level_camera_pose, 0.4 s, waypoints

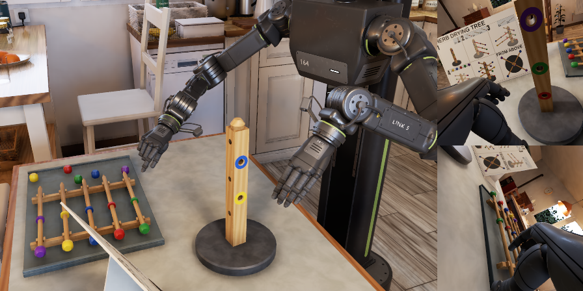R -193 557 1022, -42 88 -22, -24 -34 -91, 34, tips 12 7 104, 13 71 106, 5 37 62, -9 34 55, -18 34 49. L 140 449 741, -29 94 19, 56 0 83, 81, tips 13 10 103, 18 -89 104, 3 -90 105, -11 -90 102, -24 -88 86. Base. Camera 611, 0 44 90, 100 0 0
R452639505458588478476466409034t500500500i500500500m500500500r500500500l500500500 L535612435471594519556500583081t500500500i500500500m500500500r500500500l500500500 B500500500

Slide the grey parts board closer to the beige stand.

R447639498458588476448455427033t501500501
